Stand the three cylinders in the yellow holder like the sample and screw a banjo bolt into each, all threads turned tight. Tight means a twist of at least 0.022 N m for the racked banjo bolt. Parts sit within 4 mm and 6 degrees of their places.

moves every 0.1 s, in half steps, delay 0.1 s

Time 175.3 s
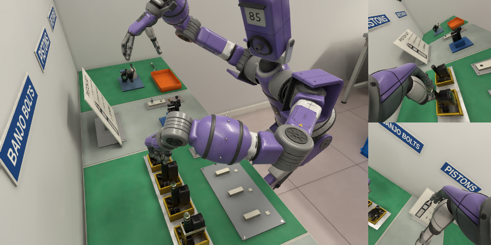C537 R459584461500600500406500465096t515488623i521606624m504606625r487607622e500581527 L477645389499600501566501425005t515462624i524440625m506444624r490457556e562614365

hold
L500502500498498498500t501492497i499505498m500502499
L500502500498496498500t500498500i500501500m500501500
L500502502500494500500t500501500i500499500m500499500
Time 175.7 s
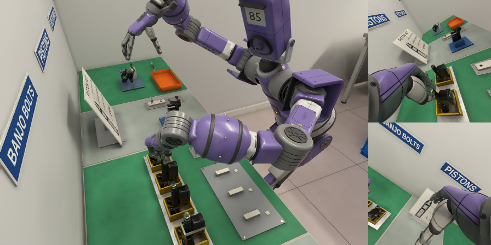C537 R459583462500600500406500465096t515488623i521606624m504606625r487607622e500581527 L477645389500600500567500425005t515462624i524440625m506444624r490457556e561613366

L500502500500494500500t500501500i500498500m500498500
L500502500500494500500t500501500i500498500m500498500
L500500500500486500500t500502500i500497500m500497500
L502500502500454500500t500508500i500495500m500493501r500501502
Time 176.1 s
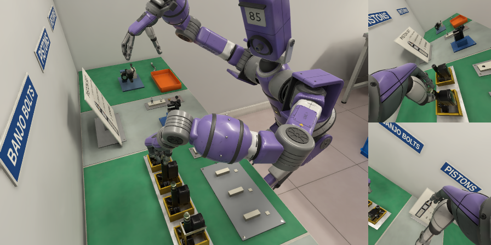C537 R459583462500600500406500465096t515488623i521606624m504606625r487607622e500581527 L477645389500600500570500429009t515464625i525438625m506442624r490457556e562613365

L502500502500420500500m500492501r500501505
L502498502500404500500i499499500m500493501r500502507
L500498502500400500500m500498500r500502506
L498498504500398500500m500501500r500501505
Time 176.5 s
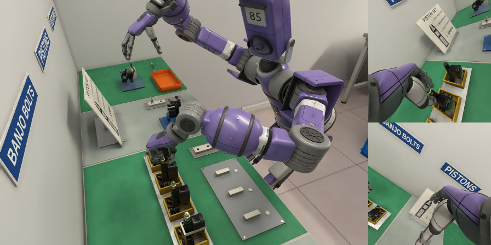C537 R460583462500600500406500465096t515488623i521606624m504606625r487607622e500581527 L477645389501600500598499478023t515471625i524434625m506434625r490459562e569611361

L496500502500388500500i500501500
L496500502500380500500
L496498502500378500500r500500501
L496498500498376500500t500499500e417476561
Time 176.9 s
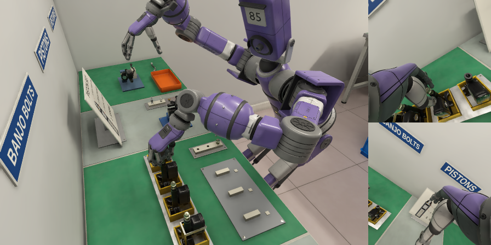C537 R459583462500600500406500465096t515488623i521606624m504606625r487607622e500581527 L477645390501600501583499556022t515472625i524435625m506435625r490460565e564606365

L498500500498376498500e416470573
L498502502500378498500e421452587
L500504502500378498500e426442600
L500498500498384498500e435452606
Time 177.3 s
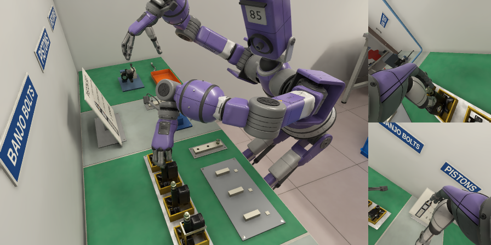C537 R459584462500600500406500465096t515488623i521606624m504606625r487607622e500581528 L476646390500600501506499600021t515471625i524435625m506435625r490460566e548599379

L498494498498396498500e440488597
L498498498500404498500e445514593
L500502500500430500500e462512571
L498498502498468502500
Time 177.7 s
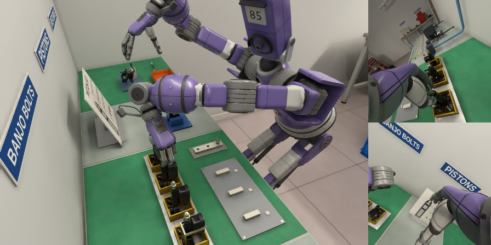C537 R459583462500600500406500465096t515488623i521606624m504606625r487607622e500581527 L476645390501600501436500577021t515471625i524435625m506435625r490460566e535595400

hold
hold
hold
hold
L500500500500504500500t500496500i500503500m500503500
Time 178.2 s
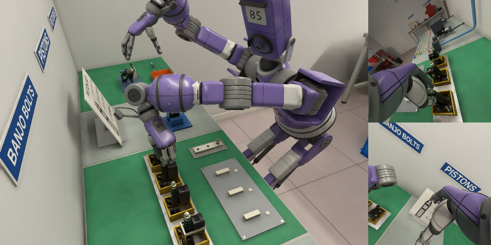C537 R459583462500600500406500465096t515488623i521606624m504606625r487607622e500581528 L476645390500600500431500572021t515471625i524435625m506435625r490460566e533596405

Lt500495500i500504500m500504500
L500500500500506500500t500495500i500505500m500505500
L500500500500506500500t500495500i500505500m500505500
L500500500500506500500t500495500i500505500m500505500
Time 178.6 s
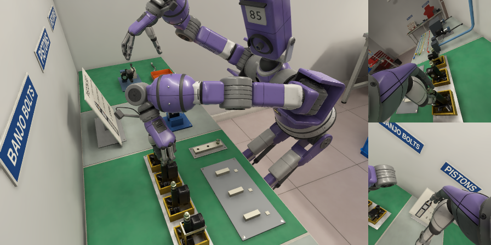C537 R459583462500600500406500465096t515488623i521606624m504606625r487607622e500581528 L476645390500600500433500574013t515467625i524439625m506439625r490460566e533595404

L500500500500514500500t500495500i500499500m500505500
L500502500500546500500t500498499i499502499m500500499
L500502500500580500500t501493497i499505498m500502498r500500499
L502500500502600500500t501489496i499508498m500504498r500500497e561452433
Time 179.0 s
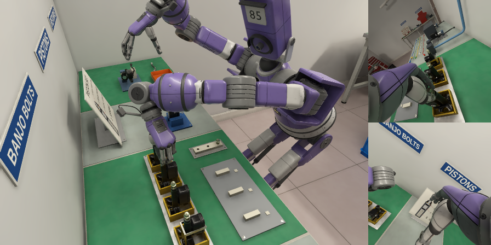C537 R459583462500600500406500465096t515488623i521606624m504606625r487607622e500581528 L476645390500600500447500585008t515464625i524440626m506442626r490460566e536592400

L502500502502614500500t501486495i499509497m499507497
L502502504500618500500r500500497e576506403
L502500502500622500500r500500497
L502500498502618500500
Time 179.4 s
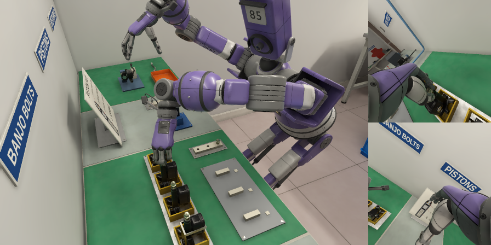C537 R459583462500600500406500465096t515488623i521606624m504606625r487607622e500581528 L476645390500600500514500599005t514462624i525441625m506443625r490460563e550587383

L504500500502620500500t503488496r500500497
L504500500502616500500
L502502498502606502500m500504499r500499497e557532457
L500502498502600502500
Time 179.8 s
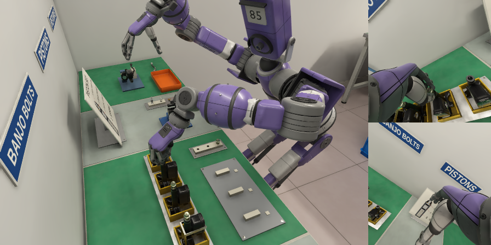C537 R459583462500600500406500465096t515488623i521606624m504606625r487607622e500581528 L477645390501600500590499544004t514462624i525442625m505444624r490460559e567594367

L500502498500596500500
L500502498500594500500r500499499
Re500500500 L498502498500598500500e474568498
L498502498500602500500e449586512
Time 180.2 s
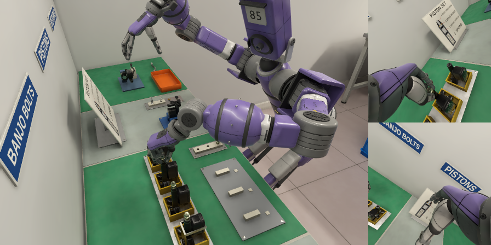C537 R459583462500600500406500465096t515488623i521606624m504606625r487607622e500581528 L477645389501600500597500474004t515462624i525442625m505444624r490459557e571601362

L500502498502588500500i497509497r500499499
L502502500502552502500
hold
hold
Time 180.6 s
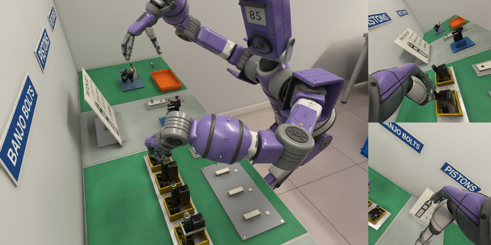C537 R459584462500600500406500465096t515488623i521606624m504606625r487607622e500581527 L477645389500600501566501425004t515462624i524441625m505445624r490457556e562613365

hold
hold
L500502500498498498500t501492497i499506498m500502499
L500502500498496498500t500499500i500501500m500501500
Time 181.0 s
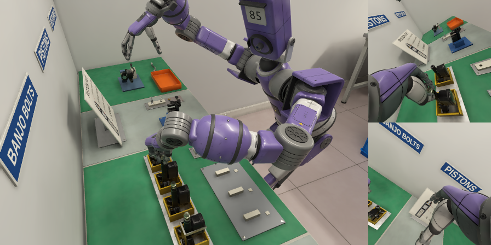C537 R459583462500600500406500465096t515488623i521606624m504606625r487607622e500581527 L477645389499600501566501425004t515462624i524441625m505445624r490457556e562613365

L500502502500494500500t500501500i500499500m500499500
L500502500500494500500t500501500i500498500m500498500
L500502500500494500500t500502500i500498500m500497500
L500500500500486500500t500502500i500497500m500497500
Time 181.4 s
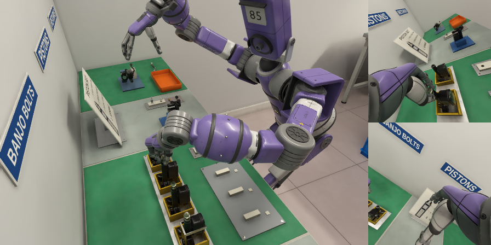C537 R459583462500600500406500465096t515488623i521606624m504606625r487607622e500581527 L477645389500600500569500427008t514464624i524439626m505443624r490457556e562613365

L500500500500454500500t501507500i500495500m500493501r500501503
L500498500500420500500i500497500m501492501r500501505
L502498502500402500500r500501505
L500498504500398500500m501498500r500501506
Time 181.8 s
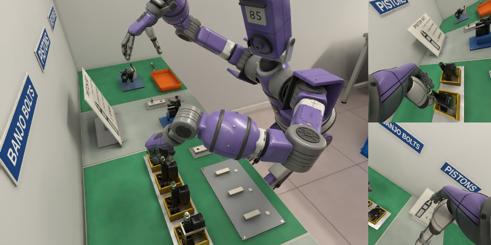C537 R459583462500600500406500465096t515488623i521606624m504606625r487607622e500581527 L477645389501600500592499461020t515470624i524435626m506435625r490458560e568612362

L498500504500398500500r500501505
L498500502500390500500m500501500r500501504
L496500502500382500500
L496500502500380500500
